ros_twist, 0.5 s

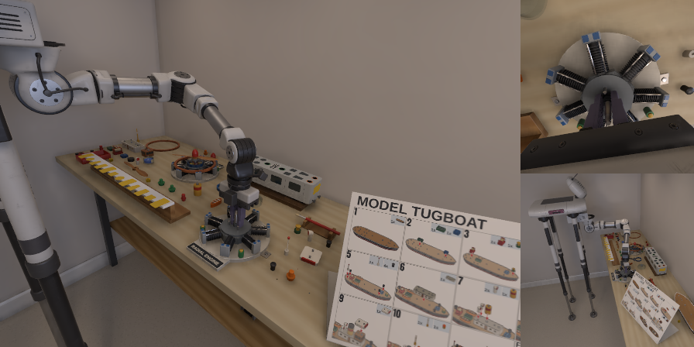R 521 -404 53, -1 0 -100, 0 -100 0, 15. Base. Camera 40 -805 501, 75 52 -41, 60 -80 8

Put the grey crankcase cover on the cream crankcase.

twist: {linear: {x: 0.000, y: 0.000, z: 0.007}, angular: {x: 0.00, y: 0.00, z: 0.00}}
gripper: {position: 0.030}
cmd_vel: {linear: {x: 0.000, y: 0.000}, angular: {z: 0.000}}
